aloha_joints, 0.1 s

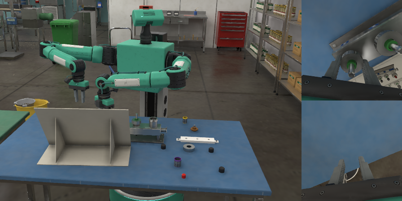R joints 105 65 -105 132 -87 84 -113, 422 -273 971, 0 1 -100, 0 -100 -1, 33. L joints 93 14 -96 93 92 -84 -126, 556 -34 945, 0 0 -100, 42 91 0, 48. Torso joints 612. Base. Camera 1953 748 1634, -88 -33 -34, -36 93 2
[1.622, 0.240, -1.675, 1.625, 1.613, -1.473, -2.191, 0.44, 1.831, 1.129, -1.836, 2.312, -1.512, 1.467, -1.976, 0.30, 0.612, 0.000, 0.000, 0.000]

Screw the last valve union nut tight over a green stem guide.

[1.622, 0.239, -1.675, 1.624, 1.614, -1.475, -2.210, 0.58, 1.831, 1.128, -1.836, 2.312, -1.512, 1.467, -1.976, 0.30, 0.612, 0.000, 0.000, 0.000]
